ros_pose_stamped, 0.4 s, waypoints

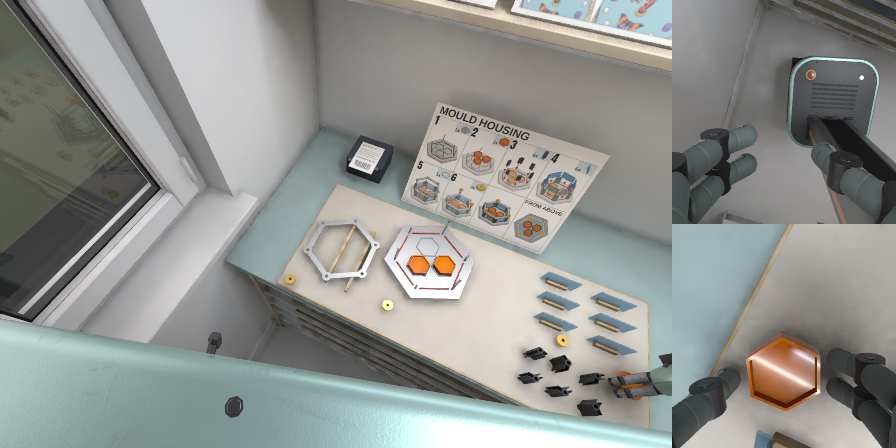R 279 -638 32, 0 1 -100, -27 96 1, 61, tips 0 -40 145, 12 38 146, -12 38 146. L 131 240 107, 0 0 -100, 0 -100 0, 38, tips 0 28 146, 12 -27 147, -12 -27 147. Base. Camera 118 8 826, 51 8 -86, 15 -99 0
right_pose: {position: {x: 0.2787, y: -0.6377, z: 0.0317}, orientation: {x: -0.138, y: 0.990, z: 0.003, w: 0.000}}
right_gripper: {position: 0.0613}
right_thumb: {thumb_x: 0.0000, thumb_y: -0.0401, thumb_z: 0.1453}
right_index: {index_x: 0.0115, index_y: 0.0383, index_z: 0.1465}
right_middle: {middle_x: -0.0115, middle_y: 0.0384, middle_z: 0.1465}
left_pose: {position: {x: 0.1308, y: 0.2395, z: 0.1069}, orientation: {x: -1.000, y: 0.000, z: 0.000, w: 0.001}}
left_gripper: {position: 0.0383}
left_thumb: {thumb_x: 0.0000, thumb_y: 0.0285, thumb_z: 0.1457}
left_index: {index_x: 0.0115, index_y: -0.0270, index_z: 0.1466}
left_middle: {middle_x: -0.0115, middle_y: -0.0270, middle_z: 0.1466}
base: {forward: 0.0000, left: 0.0000, turn_left: 0.000}

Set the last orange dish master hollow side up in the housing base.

right_pose: {position: {x: 0.2786, y: -0.6375, z: 0.0307}, orientation: {x: -0.139, y: 0.990, z: 0.001, w: 0.000}}
right_gripper: {position: 0.0516}
right_thumb: {thumb_x: 0.0000, thumb_y: -0.0351, thumb_z: 0.1453}
right_index: {index_x: 0.0115, index_y: 0.0333, index_z: 0.1465}
right_middle: {middle_x: -0.0115, middle_y: 0.0333, middle_z: 0.1465}
left_pose: {position: {x: 0.1306, y: 0.2395, z: 0.1068}, orientation: {x: -1.000, y: 0.000, z: 0.000, w: 0.002}}
left_thumb: {thumb_x: 0.0000, thumb_y: 0.0282, thumb_z: 0.1456}
left_index: {index_x: 0.0115, index_y: -0.0268, index_z: 0.1470}
left_middle: {middle_x: -0.0115, middle_y: -0.0268, middle_z: 0.1470}
